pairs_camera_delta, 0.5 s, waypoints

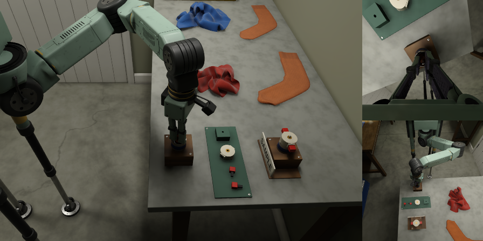R -4 35 773, -4 69 73, -40 66 -64, 11. Base. Camera 683, 4 -68 -73

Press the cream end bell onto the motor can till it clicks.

position x=+0 y=+0 z=+0 grip=+13
